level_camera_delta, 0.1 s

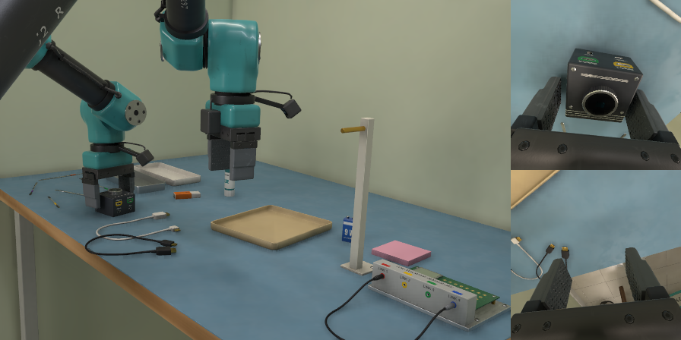R -32 204 919, 0 100 -1, 49 -1 -87, 67. L -299 346 1214, 4 100 -4, -62 0 -78, 78. Camera 1173, 1 22 98, 100 -4 0

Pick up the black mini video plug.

R478520517501518500495 L500501499489500486500
